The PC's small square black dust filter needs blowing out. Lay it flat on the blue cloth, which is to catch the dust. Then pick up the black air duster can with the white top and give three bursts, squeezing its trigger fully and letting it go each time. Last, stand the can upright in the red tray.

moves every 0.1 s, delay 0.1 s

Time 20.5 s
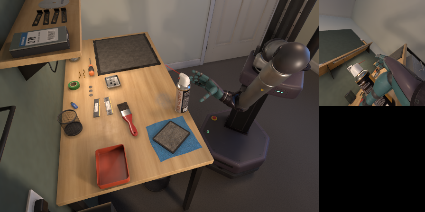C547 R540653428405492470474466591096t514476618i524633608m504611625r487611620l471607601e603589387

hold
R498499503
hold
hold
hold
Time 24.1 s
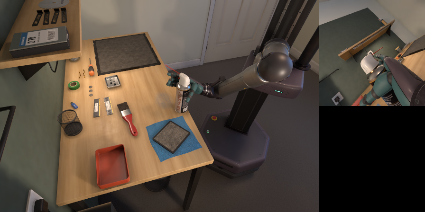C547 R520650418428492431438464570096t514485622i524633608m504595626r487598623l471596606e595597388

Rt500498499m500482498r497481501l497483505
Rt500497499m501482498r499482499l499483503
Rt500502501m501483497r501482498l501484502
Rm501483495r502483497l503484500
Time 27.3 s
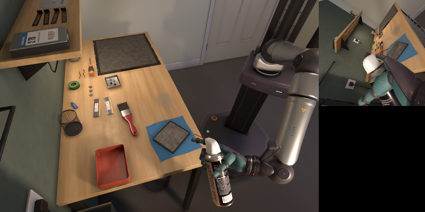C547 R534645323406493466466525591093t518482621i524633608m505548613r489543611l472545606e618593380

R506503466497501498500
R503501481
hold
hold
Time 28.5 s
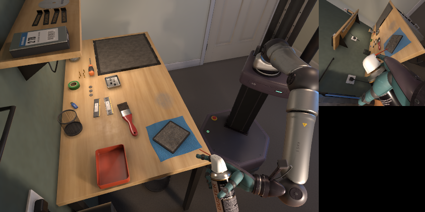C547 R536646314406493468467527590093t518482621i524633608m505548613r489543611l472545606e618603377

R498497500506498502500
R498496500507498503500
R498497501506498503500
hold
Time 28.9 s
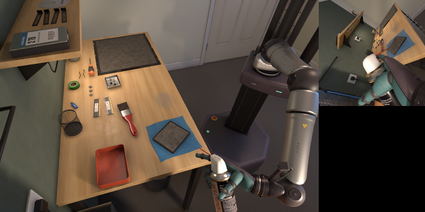C547 R535646313407492465464519591093t518482621i524633608m505548613r489543611l472545606e619604377

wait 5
R499498502
hold
hold
Rt494511503i498493506
Rt495515505i498489508
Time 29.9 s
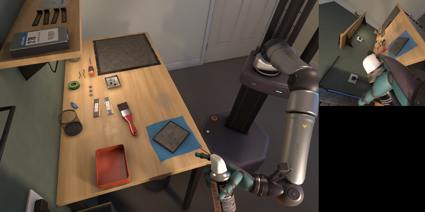C547 R535645313407492464464517592093t518482621i524632608m505548613r489543611l472545606e619604377

Rt496517505i499484510
Rt496513503i500484509
Rt496514504i503483508
Rt496509502i504482507
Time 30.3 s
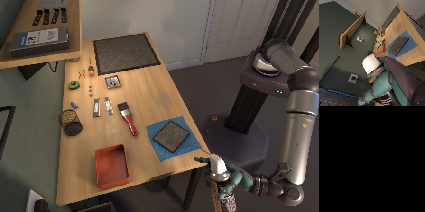C547 R535645313407492464464517592080t519485622i523614621m505547613r489542611l472544606e619604377

Ri503482506
Rt496506501i503481504
Rt496506502i504481504
Rt494506502i503481503
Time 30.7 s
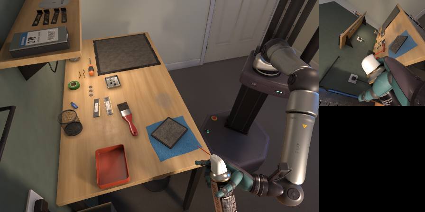C547 R535645313407492465464517592066t521490623i528596627m505547613r489542611l472544605e619604377

Rt493506502i501481501l509493495
Rt492507501i498480501
Rt491507501i497483501l508492494
hold
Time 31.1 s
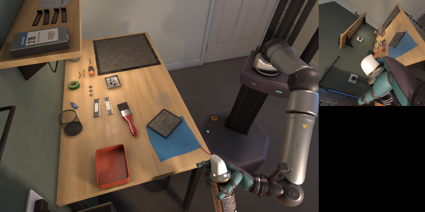C547 R535645313407492465464517592064t519487622i531586628m505547613r489542611l473546606e619604377

hold
Rt489501500i501506500
Rt488505501i502510499
Rt487507501i504518495
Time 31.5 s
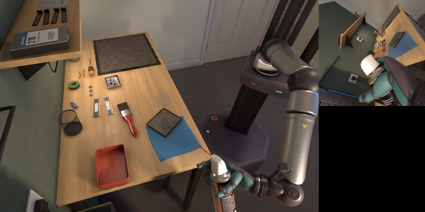C547 R535645313407492465464517592067t517487622i532593627m505547613r489542611l474547605e619604377

Rt488507501i504517494
Rt489507500i504517492
Ri502507497
Ri500497501
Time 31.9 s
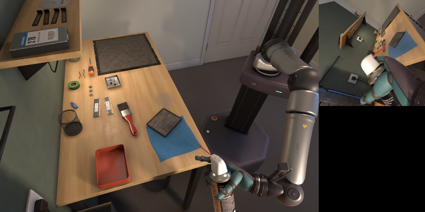C547 R535645313407492465464517592078t514488622i537616619m505547613r489543611l474547606e619604377

Rt492507501i498490505
hold
hold
hold
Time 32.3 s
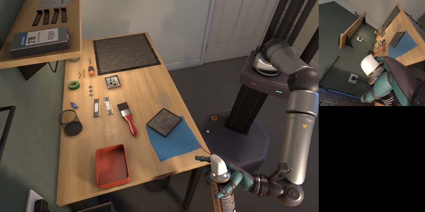C547 R535645313407492464464517592073t514491623i536610622m505547613r489543611l474547606e619604377

Rt491498499i499497501
Rt492506501i498495502
Rt493507501i498494502
Rt493507501
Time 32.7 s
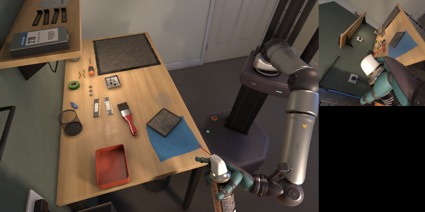C547 R535645313407492464464517592076t514486622i535607623m505547613r489543611l474547606e619604377

Rt493507501i500499500
Rt494506501i502505498
hold
Rt493498499i503510495
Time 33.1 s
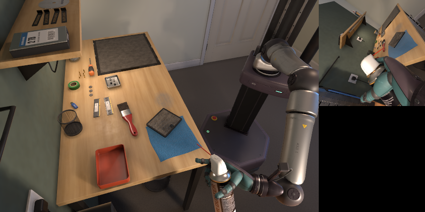C547 R535645313407492465464517592073t515490623i535609623m505547613r489543611l474547606e619604377

Rt494506501i503508495
Ri503507496
Rt493507501i503506495
Rt493507501i503506495
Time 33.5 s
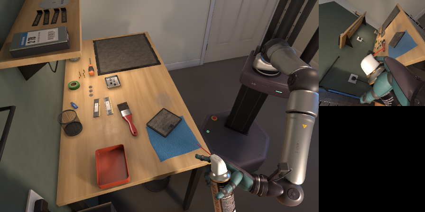C547 R535645313407492465464517592078t515489623i539619617m505547613r489543611l474547606e619604377

Rt493507501i503506495
Ri501507495
hold
Rt491496499i499507495
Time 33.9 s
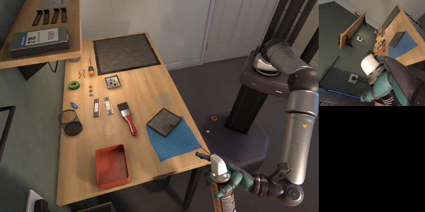C547 R535645313407492464464517592079t516492623i541624613m505547613r489543611l474547606e619604377

Rt492502500i500506495
Rt493507501i501504497
Rt493508501i501502498
Rt493508502
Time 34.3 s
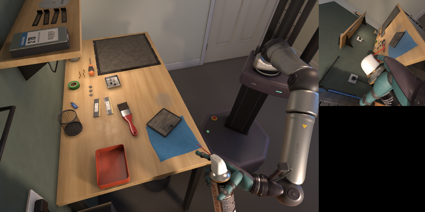C547 R535645313407492464464517592087t514486622i540629610m505547613r489543611l474547606e619604377

Rt495506501
R496497504
R489494508501500500500
R477490513503498502500
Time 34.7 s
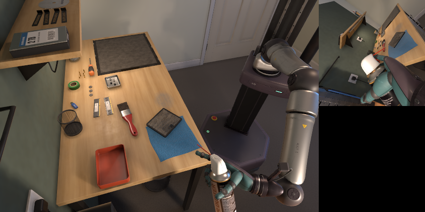C547 R535645314407492464464517592081t514491623i540627611m505547613r489542611l474546605e618603377

R463487520508495504500
R453487525512492506500e484483509
R448488529515490508500e481485509
R446491530516489509500
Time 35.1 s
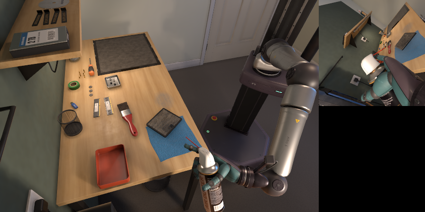C547 R522641320410490458457505590080t514492623i540627611m505547613r489542611l474546605e613598380

R445492530517489509500
R444495529517489509500
R444496529517489509500
R444498529516490509500e474512506
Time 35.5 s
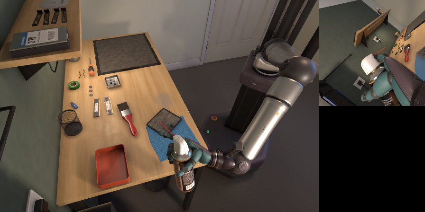C547 R502639329418490444446481582080t514492623i540627611m505547613r489542611l474546605e607597382

R444499529515491508500e471517506
R445502528512493506500e466519509
R449506524
R459510519503498501500
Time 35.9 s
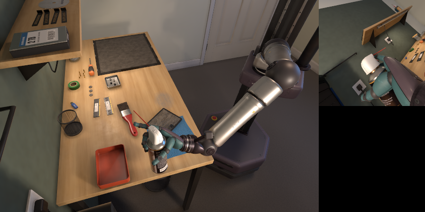C547 R483640338425493434441463571080t514492623i540627611m505547613r489542611l474546605e596603385

R473515513
R486517507
R495515503
R499512501
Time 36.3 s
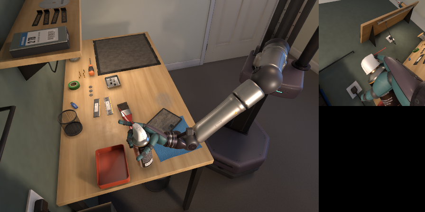C547 R473645342426493433440461570080t514492623i540627611m505547613r489542611l474546605e591610386

R501511501500500500500
R501508501
hold
hold
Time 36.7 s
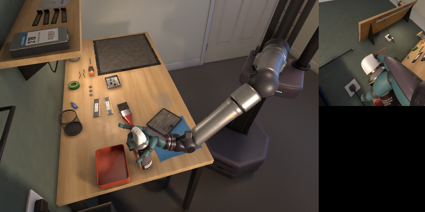C547 R473649342426493433440461570080t515492623i540627611m505547613r489542611l474546605e590613386

R500501501t493495499i491505497m500506506r499506506l507506502
Rt491484494i488506497m501513507r499514508l506516504
Rt491483492i488506496r500514507l506516504
Rt491484489i492504497m502515506r501516507l504517502
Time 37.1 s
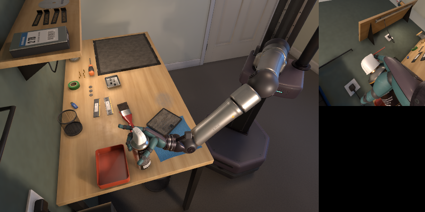C547 R473649342426493433440461570096t510482620i530631610m506556619r488552617l476558609e590613386

Rt491489490m502516506r500517505l502516501
Rt492494492i498504496m502517505r500517504l501516500
Ri499506494m501518504r499518503l500516498
Rt497501499i500506494m501518502r499518501l500516497
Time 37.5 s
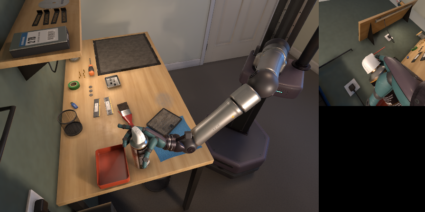C547 R473649342426493433440461570096t499467608i524633608m508576626r489574624l478577611e590613386

Rt498501500i501506494m501517500r499518500l499516496
Rt498501500i501503498m501515498r499518498l499515495
Rt498500499i501499501m500514497r499518497l499512495
Ri500496504m500513497r499514496l500508496
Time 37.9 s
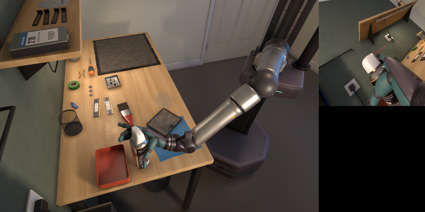C547 R473649342426493433440461570096t497467607i525637604m509598626r488598624l476596606e590613386

Rt498500499m500511497
Ri500497502
Rt499500499
R503499503500500501500t499500499
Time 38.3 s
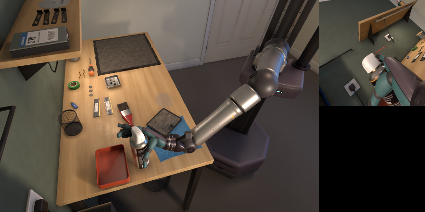C547 R473649342426493433440461570096t495467606i525633608m509610623r487609620l475602603e590613386

R508500507
R514501514t500500499
R522503522t502500500e510486496
R527504527m498501501r500501500l500502500
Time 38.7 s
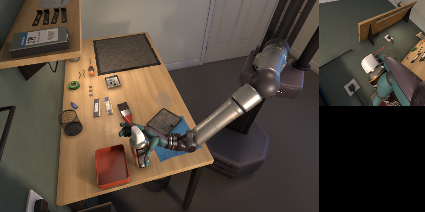C547 R476650345426493433441461570096t495467605i525632608m509611623r487609620l475602603e593610385

R522502521m496501501l500503499
Rm496500501r500501500l498504498
Rl497503498
Rl497502499
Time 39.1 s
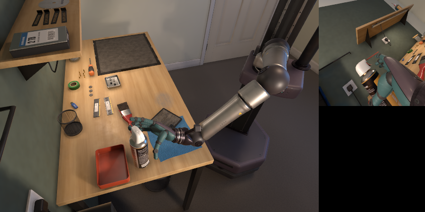C547 R483651351426493433440461570096t496467605i525633608m505612624r487611620l474605601e596607384

Rm499500501
R506499507
R514498515
R522496526501500499500l499501499
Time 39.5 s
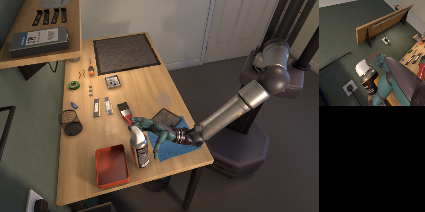C547 R483651352426493433441461570096t496467605i525633608m504612625r487611620l472606601e597606384

R526494534
R524494535504499495500e514472502
R519495530508499491500e512468506
R513496525512498487500
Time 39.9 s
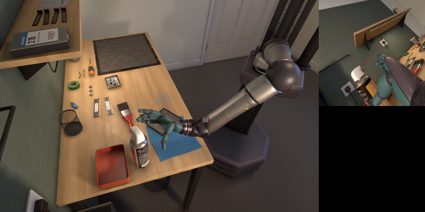C547 R492649363426497432439461568096t496467605i525633608m504612625r487611620l472603603e602596384

R510499522514498485500
R509501521515499484500
R508502521516500483500
R507503520517500483500
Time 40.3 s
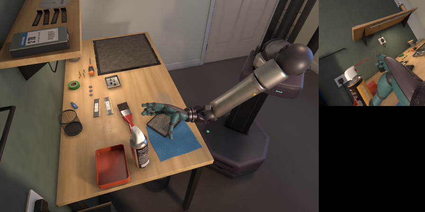C547 R495650371429522433431461561096t496467605i525633608m504612625r487611620l472603603e607584388

R506505519517500483500
R506507518517501483500
R506508517516502483500
R506509517516502483500
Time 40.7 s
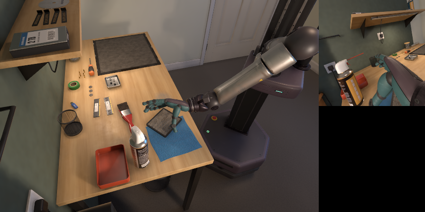C547 R498654377436549441423465553096t496467605i525633608m504612625r487611620l472603603e611574393

R505509516516503483500
R504510516516504483500
R504511514515505483500
R503512514515505482500
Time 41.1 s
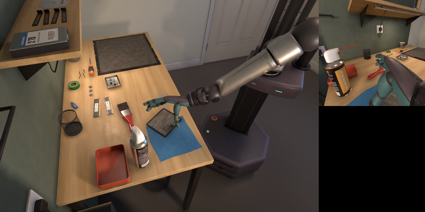C547 R500658384447572455418471550096t496467605i525633608m504612625r487611620l472604603e616572393

R503513514514506482500
R503513514514506482500
R504513514513507482500
R503513514513507482500
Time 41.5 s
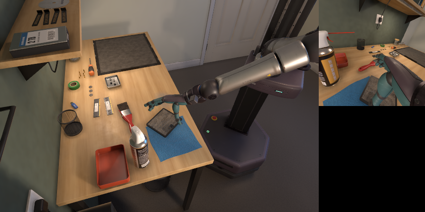C547 R501664389462588472417480552096t496467605i525633608m504612625r487611620l472604603e622582385

R503514514513508481500
R502514514512508481500
R502515515511509481500
R502516516510508482500
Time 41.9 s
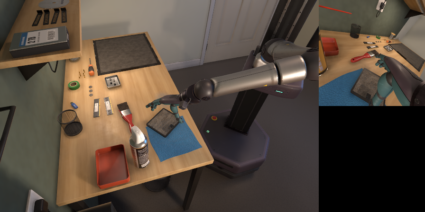C547 R503669394481598489419491557096t496467605i525633608m504612625r487611620l472604602e619591381

R502518517509506484500
R503520517506504489500
R503522516503502494500
R503518512
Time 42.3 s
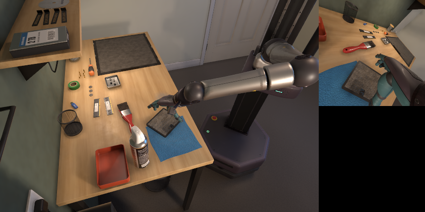C547 R504676400498600500422499563096t496467605i525633608m504612625r487611620l472604602e612596381

R502510507
hold
R500500501500500500500
hold
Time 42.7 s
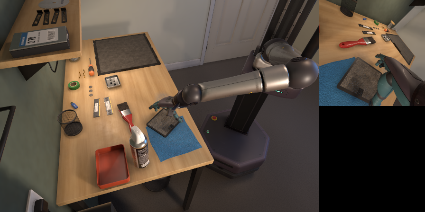C547 R505679402499600500422499563096t496467605i525633608m504612625r487611620l472604602e611597381

Rt501500501i499499502m500489501r500490502l500496502
Rt508505509i495487510m500450487r501446490l504460504
Rt510513513i493482512m501440470r502433467l508437482
Rt508516512i493486509m502454462r502450456l507446463
